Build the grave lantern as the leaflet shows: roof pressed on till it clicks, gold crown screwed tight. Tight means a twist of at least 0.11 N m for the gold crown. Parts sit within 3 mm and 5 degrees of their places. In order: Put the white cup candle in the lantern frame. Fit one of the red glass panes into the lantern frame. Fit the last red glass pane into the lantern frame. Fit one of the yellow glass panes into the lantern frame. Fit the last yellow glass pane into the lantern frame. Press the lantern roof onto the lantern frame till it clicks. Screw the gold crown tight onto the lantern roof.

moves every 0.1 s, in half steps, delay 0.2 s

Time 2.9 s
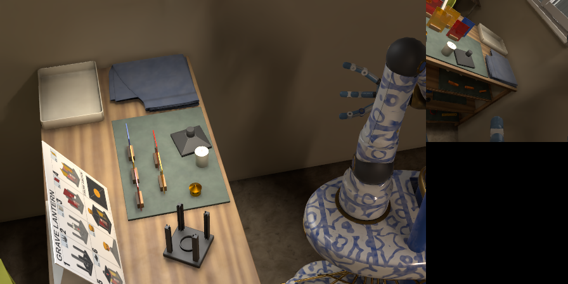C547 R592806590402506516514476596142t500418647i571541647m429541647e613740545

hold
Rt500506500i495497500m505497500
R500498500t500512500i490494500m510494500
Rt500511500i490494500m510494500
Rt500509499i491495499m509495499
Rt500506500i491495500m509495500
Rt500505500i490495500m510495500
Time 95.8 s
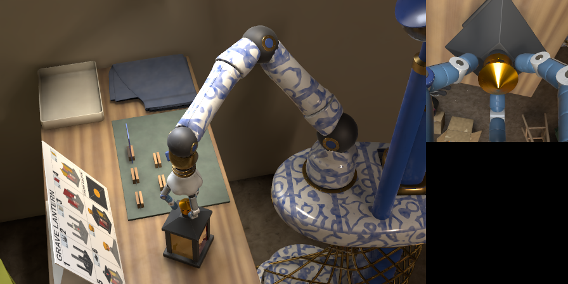C547 R480840511501600499600499496044t500470647i525515646m474515646e528751573

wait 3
R499502502t500505500i496498500m503498501
hold
R499500502500502500500t500505500i496498500m503497500
R501500503500504500500t500505500i496497500m505497500
R502502501500508500500t500505500i496497500m505497500
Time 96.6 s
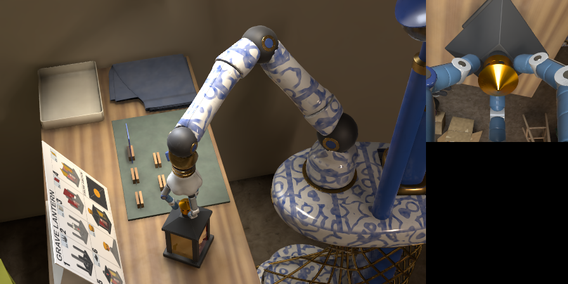C547 R480840511501600499600499496039t500473647i523514647m476514647e528751573

R500504500500514500500t500505500i496497500
R500506500500524500500t500502499i497499499m503498499
R500506500500536500500t500505497i493497496m507496496
R500504500500564500500t500508496i488494494m511493494
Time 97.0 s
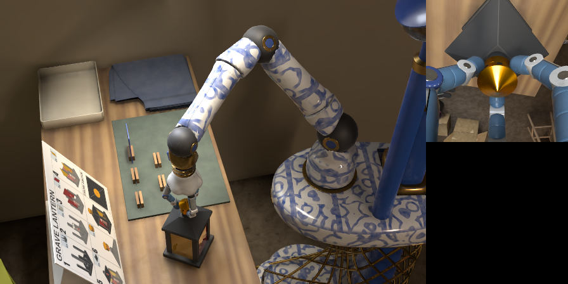C547 R480841512501600499599498490032t500477647i521512647m479512647e528750572

R500502500500592500500t500507497i490496496m509494496
R500500500500604500500i490496496
R500500500502606501500t500508497i489495496m509493496
R500500500501608503500
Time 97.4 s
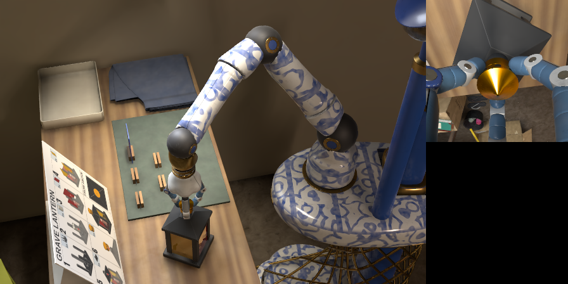C547 R480842512502600499584498446029t500478646i520511646m480512646e530748568

R500500500499608502500
R500500500500606500500
R499500502500606500500e511490478
R499500502502606501500
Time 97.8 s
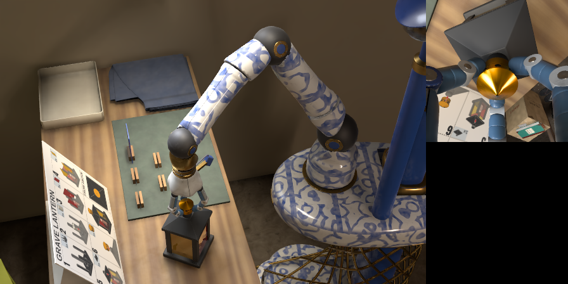C547 R480842512501600499520499402029t500478646i520511646m480512646e535743562

R499500502502608501500
R499500502499608502500
R499500502499606502500
R499500502502606501500i488496495
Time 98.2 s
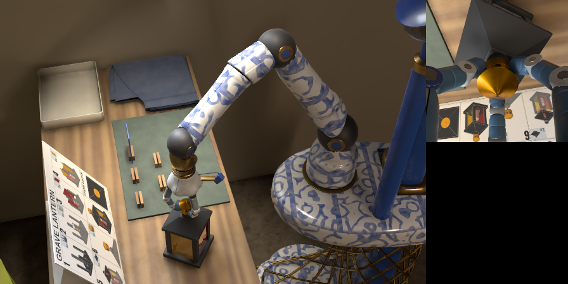C547 R480842511502600500443501418029t500478646i520511646m480512646e537741556

R499500502502606501500
R499500502500606500500
R499500502500608500500
R498500503502608501500
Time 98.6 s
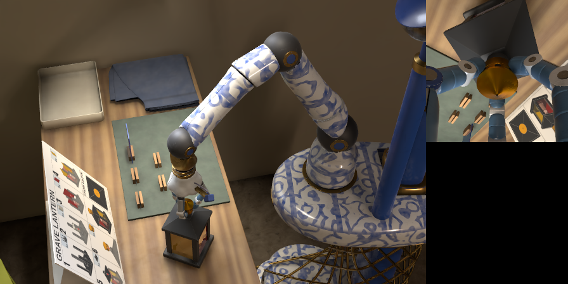C547 R480842511502600500402502483029t500478646i520511646m480511646e540740551

R500500504502606501500
R500500504502606501500e507498488
R501500503502606501500
R501500503502606501500
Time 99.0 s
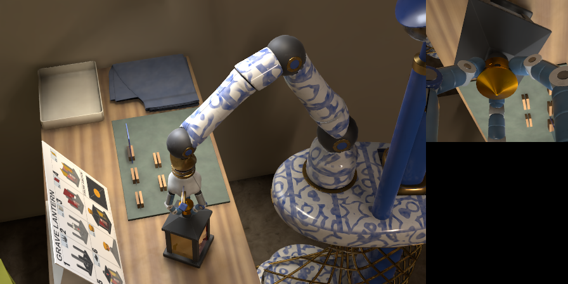C547 R480842511502600499419502559029t500478646i520511646m480511646e542739547

R501500503502608501500
R501500503501606503500
R501500503501606503500
R502500501500608500500
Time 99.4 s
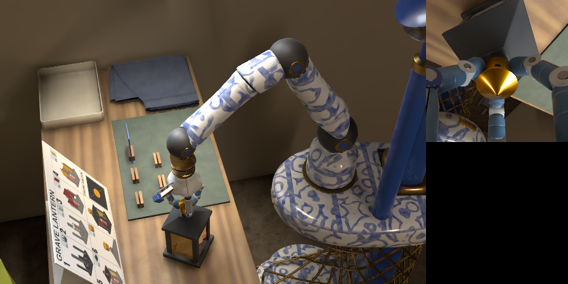C547 R480842511502600500486501599029t500478646i520511646m480511646e543739543

R502500501500600500500
R502500501500562500500
Ri490497496
hold
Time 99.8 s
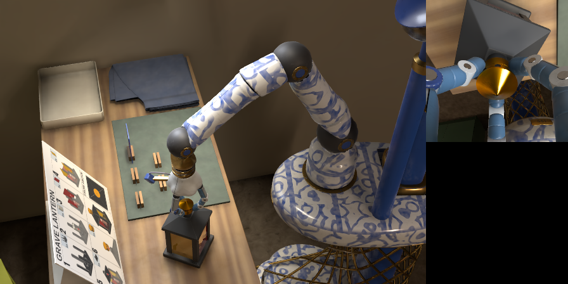C547 R480843511501600499559500580029t500478646i519511646m480511646e545738540

R501500503503500499500
hold
R501500503500500500500
hold
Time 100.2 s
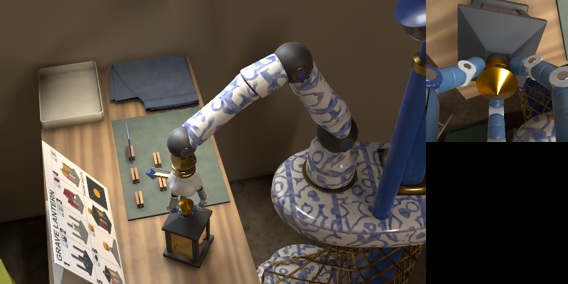C547 R480843511502600500567499574029t500478646i519511646m480511646e545738539

Rt500506498i493497498m508496497
R502498501t500502499i498499499m503499499
Rt500499500i501500500m499500500
Rt500499500i501501500m499501500
R500502500t500499500i501501500m498501500
R500508500t500498500i502502500m498502500
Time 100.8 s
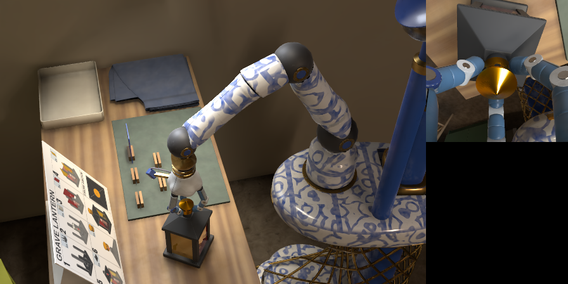C547 R480842512501600499567499574032t500476647i520511646m478511647e545738539

R500514500t500494500i505503500m495503500
R501516498t500489500i509505500m492505500
R501512498t500491500
Rt500495500
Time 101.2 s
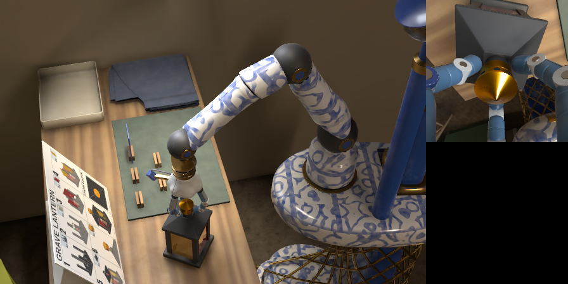C547 R480844512502600500567499574037t500473647i522513646m476513647e544739539

R502502501m498502500
hold
R500500500m500501500
R500498500
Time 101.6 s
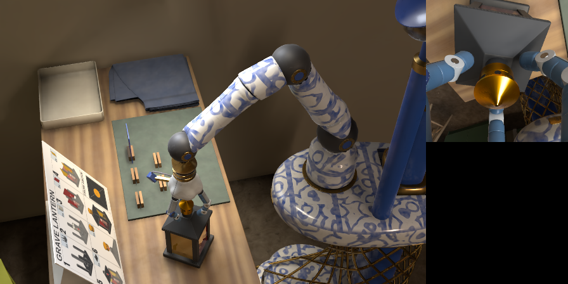C547 R480846511502600500567499574054t500465647i530517646m469517647e544739539

R500488500
R499478502
R499476502
R499480502
R499488502
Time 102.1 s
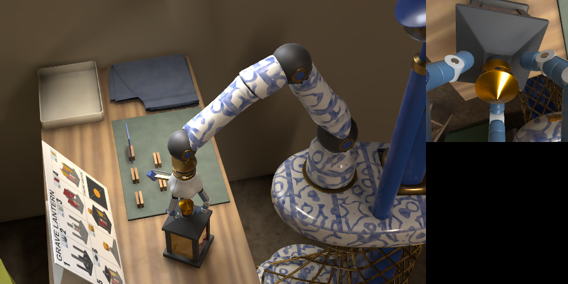C547 R480844511502600500567499574054t500465647i530517646m470517647e545738539

hold
hold
hold
R500500500500504500500t500505500i496498500m504498500
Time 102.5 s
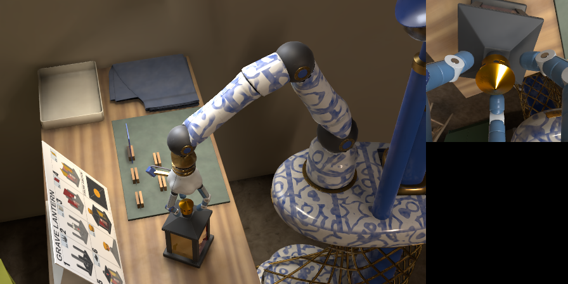C547 R480841512502600499567499574054t500465647i530517646m470517647e546738540

R500502500t500504499i496498499m505498499
R500502500500490500500t500502500i499499500m502499500
R500500500500468500500t500502500i499499500m501499500
R500498500500434500500t500505499i495497499m505497499
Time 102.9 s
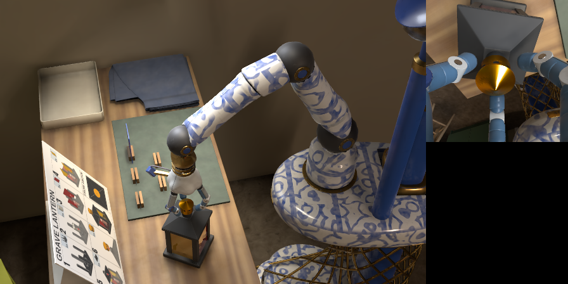C547 R480841512502600500568499574047t500469646i527516646m473516646e546738539

R500498500500406500500t500501500i499500500m501499500
R500500500500394500500t500504499i495498499m505497499e489500522
R500500500499392497500t500499501i501501501m499501501
R500500500499392497500
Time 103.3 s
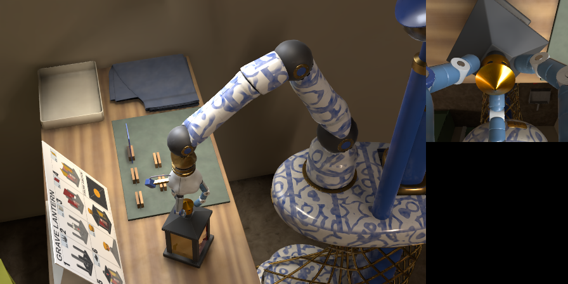C547 R480841512501600500520500598041t500471646i525514646m475514646e545738541

R500500500498390499500
R500500500500390500500t500499500
R500500500500392500500
R500500500498392499500
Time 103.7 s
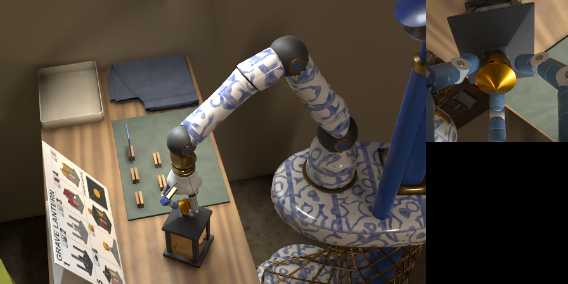C547 R480841512502600500442501582043t500471647i525515646m475515647e543738545

R500500500499392497500
R500500500501392498500
R500500500500390500500e490506524
R500500500498390499500
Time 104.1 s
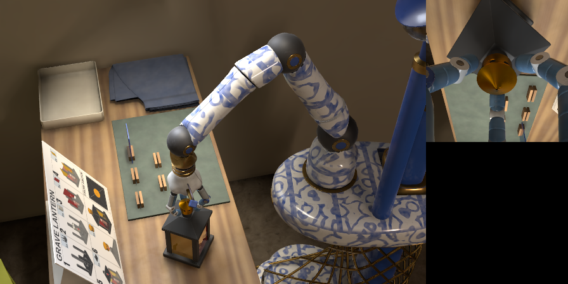C547 R480841512502600499403502524043t500470647i525515646m475515647e541739549

R500500500499392497500
R500500500501392498500
R500500500500392500500
R500500500500392500500
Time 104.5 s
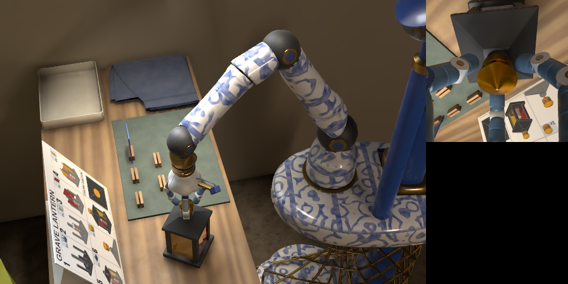C547 R480841512502600500422501438043t500470647i525515646m475515647e539740554

R500500500501392498500e482512529
R500500500499390497500
R500500500498392499500
R500500500500392500500
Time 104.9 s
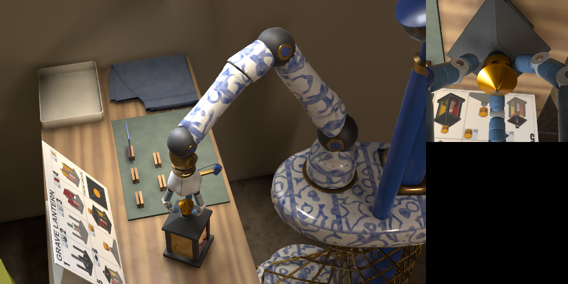C547 R480841512502600500492500400043t500470647i525515646m475515647e536742559

R500500500501390498500
R500500500501390498500
R500502500500392500500
R501500498500392500500e478524533
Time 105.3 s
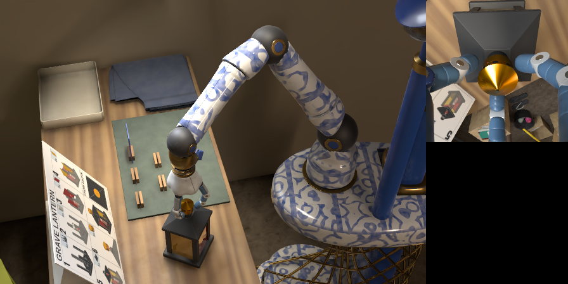C547 R480841512502600500568498426043t500470647i525515646m475515647e533745565

R500500500499400497500
R498500499498438499500
R500500500500478500500
R503500499500496500500
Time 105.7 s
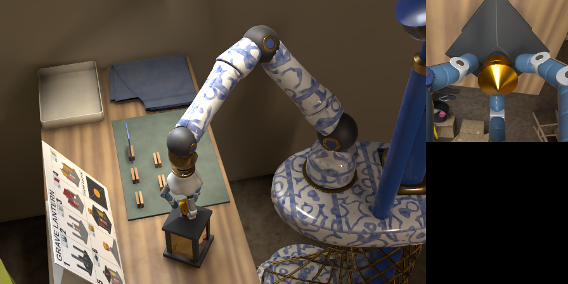C547 R480841512502600499600498491043t500470647i525515646m475515647e529750571

hold
hold
Rt500503500i498498500m503498500
R499498502500502500500t500505500i496497500m505497500
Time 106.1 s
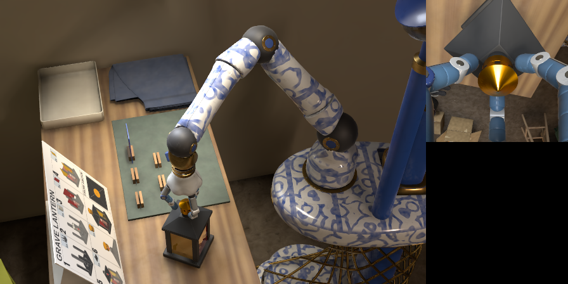C547 R480841512502600499600498496043t500470647i525515646m475515647e528750572

Rt500505500
R500500500500504500500t500505500i496498500m505497500
R500502500500508500500t500505500i496498500m501499500
R500504500500514500500t500505500i499500500
R500506500500524500500t500501499i498499499m504498498
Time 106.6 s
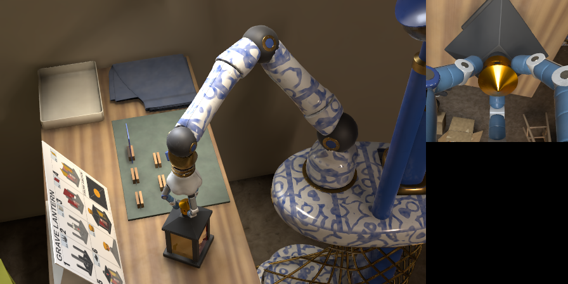C547 R480841512502600499600498494034t500476647i522512647m478513647e528750572

R500508500502536501500t500504498i493497497m509495496
R502504501502564501500t500507497i489494496m512493495
R502500501499592502500t500505498i491496497m508494497
R499500502499604502500t500506498i491496497m509494497
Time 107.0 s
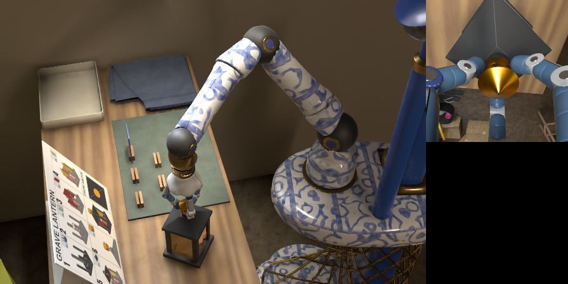C547 R480842512502600500597498477031t500478646i521512646m480512646e529749570

R499500502500606500500t500507497i490496496m510494496
R500500500500606500500t500508497i489495495m511493495
R500500500502606501500
R499500502502606501500i488496495
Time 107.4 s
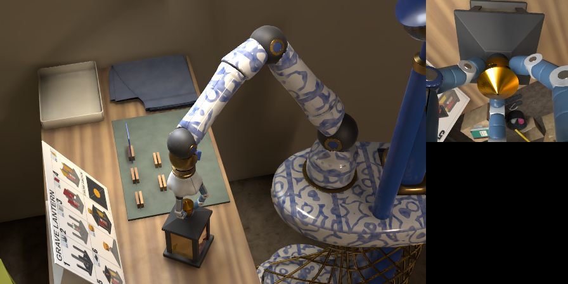C547 R480842512502600499557498418029t500478646i521511646m481512646e533745564

R499500502499606502500
R499500502499606502500e511492481
R500500500500606500500
R499500502502606501500
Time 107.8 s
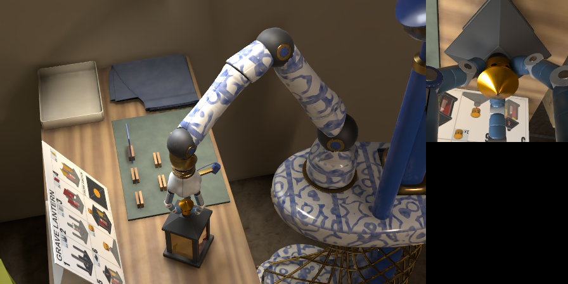C547 R480842512502600500491500400029t500478646i521511646m481512646e536742558

R499500502502606501500
R499500502500606500500
R499500502499606502500
R499500502501606503500
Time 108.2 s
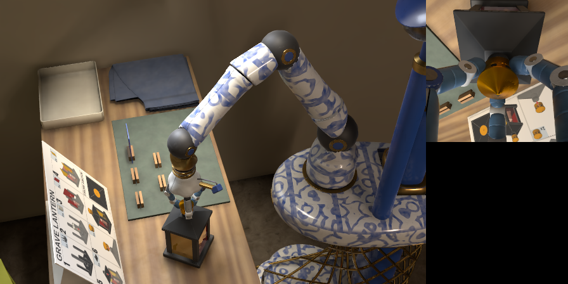C547 R480842512502600500417501445029t500478646i521511646m481512646e539740553

R499500502502606501500
R499500502500606500500
R499500502500606500500
R499500502502606501500
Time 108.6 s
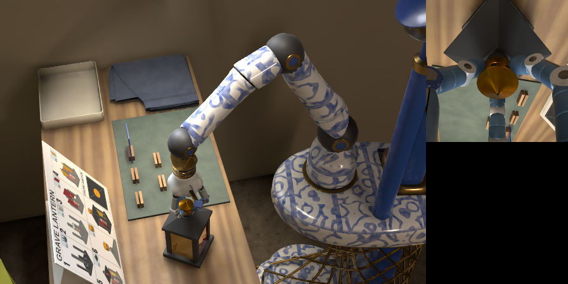C547 R480843512502600500402502521029t500478646i521511646m481511646e541739549

R499500502502606501500
R498500503501606503500
R498500503502606501500
R501500503500606500500i489498496m510495496e503500490
